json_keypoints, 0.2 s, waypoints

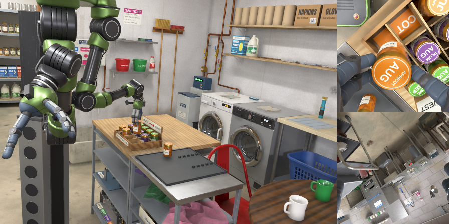R 287 -676 1304, 43 -70 -57, 88 19 43, 126, tips 0 -75 146, 12 74 147, -12 74 147. L 210 466 1018, 1 -3 -100, 7 100 -3, 41, tips 0 29 145, 12 -29 146, -12 -29 147. Base. Camera 651 -1230 1549, -14 96 -25, 98 17 8
{"right": {"points": [235.1, -592.4, 1372.4, 222.0, -690.4, 1272.6, 351.1, -662.5, 1335.2], "thumb": [0.0, -74.9, 145.6], "index": [11.5, 73.6, 146.7], "middle": [-11.5, 73.6, 146.7]}, "left": {"points": [209.0, 469.4, 1138.3, 211.7, 496.7, 1017.6, 207.6, 435.7, 1019.2], "thumb": [0.0, 29.2, 144.9], "index": [11.5, -29.1, 146.5], "middle": [-11.5, -28.9, 146.5]}, "base": [0.0, 0.0, 0.000]}

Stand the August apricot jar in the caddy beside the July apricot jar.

{"right": {"points": [236.4, -593.2, 1373.7, 222.5, -689.9, 1272.7, 352.0, -662.9, 1334.7]}, "left": {"points": [162.2, 497.0, 1132.0, 162.7, 517.3, 1011.4, 163.4, 470.6, 1012.6], "thumb": [0.0, 15.1, 141.3], "index": [11.5, -17.9, 144.5], "middle": [-11.5, -16.3, 143.5]}, "base": [0.0, -0.1, 0.000]}
